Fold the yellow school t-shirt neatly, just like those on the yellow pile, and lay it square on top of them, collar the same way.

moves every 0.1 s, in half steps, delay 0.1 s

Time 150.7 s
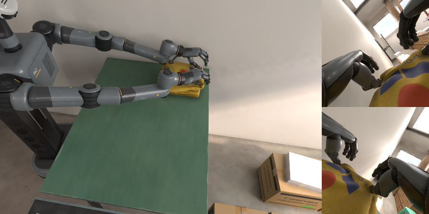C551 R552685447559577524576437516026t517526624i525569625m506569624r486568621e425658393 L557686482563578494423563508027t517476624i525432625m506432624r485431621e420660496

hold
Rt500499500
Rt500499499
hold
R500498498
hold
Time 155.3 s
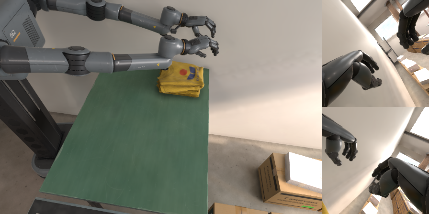C551 R552640447559577524576437516027t517525624i525569625m506569624r486568621e425613394 L557641482563578494423563508026t517474624i525432625m506432624r485431621e420615495

Le498506498
L500496500
hold
Le499504496
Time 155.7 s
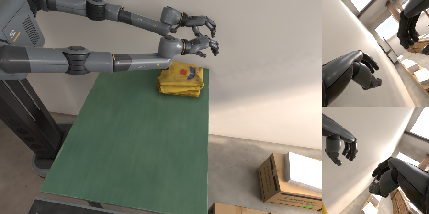C551 R552640447559577524576437516027t517525624i525569625m506569624r486568621e424613394 L557641482563578493423563508026t517474624i525432625m506432624r485431621e420616495

hold
hold
L500500502
hold
R496502497500498500500t500495500i500505500m500505501r500505500
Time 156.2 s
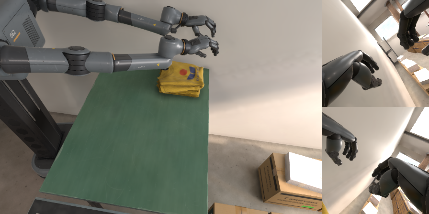C551 R552640447559577524576437516027t517525624i525569625m506569624r486568621e424613394 L557641482563578494423563508026t517474624i525432625m506432624r485431621e420617495

R487504494500494500500t500490500i501510500m500510501r499511500
R480504488500492500500t500485500i501515500m500515500r499513500
R474502487498490500500t500482500i502517500m500517500r499515500
R470506488498488500500i501513500m500513500r499513500
